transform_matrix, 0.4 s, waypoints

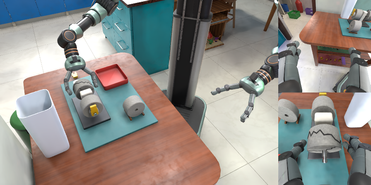R 547 -329 92, 53 55 -64, 76 -65 7, 98, tips 0 -58 146, 12 57 147, -12 57 147. L 447 274 119, 70 -56 -44, -61 -79 4, 126, tips 0 75 145, 12 -74 147, -12 -74 147. Base. Camera 1097 188 731, -66 -29 -69, -38 92 -3
right matrix: 0.378 0.758 0.532 0.547 0.522 -0.649 0.554 -0.329 0.765 0.068 -0.641 0.092; gripper: 0.098; thumb: 0.000 -0.058 0.146; index: 0.012 0.057 0.147; middle: -0.012 0.057 0.147
left matrix: 0.371 -0.606 0.703 0.447 -0.232 -0.794 -0.562 0.274 0.899 0.045 -0.436 0.119; gripper: 0.126; thumb: 0.000 0.075 0.145; index: 0.012 -0.074 0.147; middle: -0.012 -0.074 0.147
base: 0.000 0.000 0.000

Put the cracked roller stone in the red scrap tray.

right matrix: 0.382 0.758 0.528 0.548 0.527 -0.648 0.550 -0.328 0.759 0.068 -0.647 0.092; gripper: 0.085; thumb: 0.000 -0.047 0.145; index: 0.012 0.049 0.147; middle: -0.012 0.049 0.147
left matrix: 0.371 -0.606 0.703 0.447 -0.232 -0.794 -0.562 0.274 0.899 0.045 -0.435 0.119
base: 0.000 0.000 0.001
